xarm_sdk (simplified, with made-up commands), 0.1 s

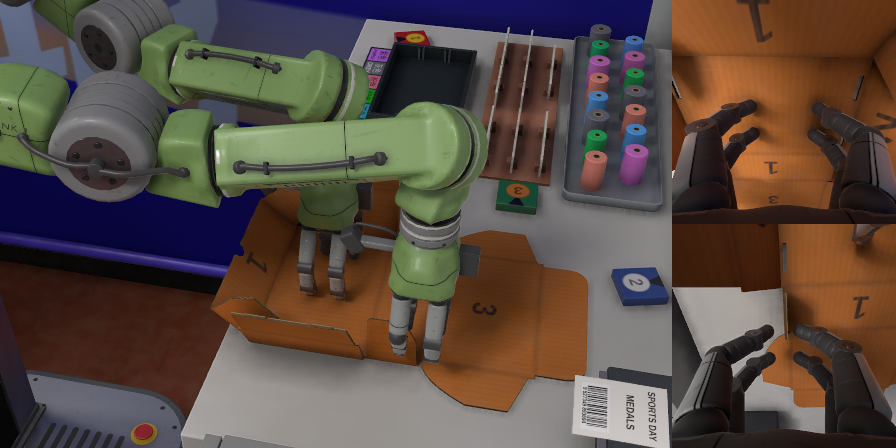R 647 -105 52, -1 0 -100, 1 100 0, 21, tips 19 -18 147, 18 18 147, -18 19 147, -18 -19 147. L 519 20 18, 1 0 -100, 1 100 0, 60, tips 18 38 146, 18 -38 147, -18 -38 147, -18 38 147. Base. Camera 723 -829 805, -18 75 -63, 97 22 -1
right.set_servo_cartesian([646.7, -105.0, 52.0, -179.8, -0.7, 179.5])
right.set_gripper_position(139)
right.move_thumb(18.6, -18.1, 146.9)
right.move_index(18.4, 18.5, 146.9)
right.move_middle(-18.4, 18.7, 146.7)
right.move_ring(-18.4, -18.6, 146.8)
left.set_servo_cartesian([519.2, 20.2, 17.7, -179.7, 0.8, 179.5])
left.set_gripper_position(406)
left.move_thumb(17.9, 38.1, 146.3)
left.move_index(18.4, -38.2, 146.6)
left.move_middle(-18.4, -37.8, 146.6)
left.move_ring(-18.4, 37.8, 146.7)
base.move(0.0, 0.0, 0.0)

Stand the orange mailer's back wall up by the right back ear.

right.set_servo_cartesian([647.5, -104.4, 46.5, -180.0, -0.3, 179.4])
right.set_gripper_position(70)
right.move_thumb(18.6, -12.2, 146.8)
right.move_index(18.4, 12.6, 146.9)
right.move_middle(-18.4, 13.8, 146.7)
right.move_ring(-18.4, -13.7, 146.8)
left.set_servo_cartesian([515.9, 22.5, 2.5, -180.2, 0.2, 179.4])
left.set_gripper_position(431)
left.move_thumb(17.9, 38.1, 146.7)
left.move_index(18.4, -42.4, 148.3)
left.move_middle(-18.4, -37.7, 146.5)
left.move_ring(-18.4, 38.0, 147.9)
